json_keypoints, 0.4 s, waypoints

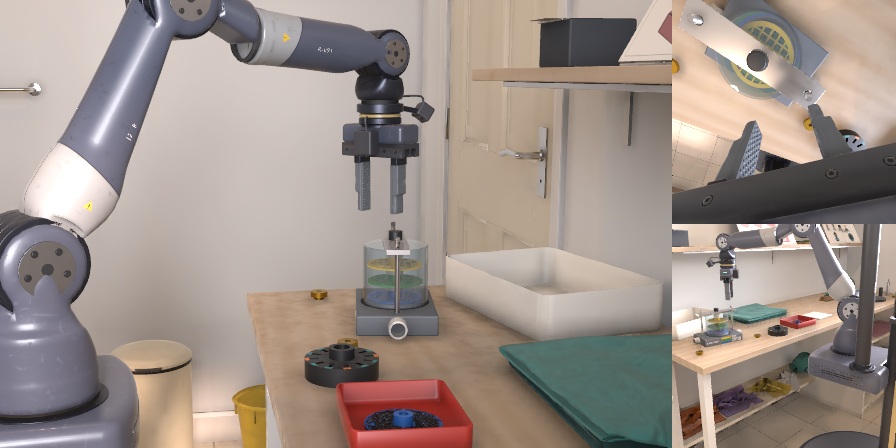R 550 197 197, 1 0 -100, 60 -80 1, 50. Camera 162 -1097 391, 24 96 -16, 97 -24 0
{"arm": {"points": [549.2, 197.5, 317.2, 529.2, 225.6, 197.0, 571.1, 169.0, 197.4]}}

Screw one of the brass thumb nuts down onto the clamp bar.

{"arm": {"points": [492.2, 128.2, 238.5, 458.7, 135.8, 118.3, 527.2, 119.9, 118.7]}}
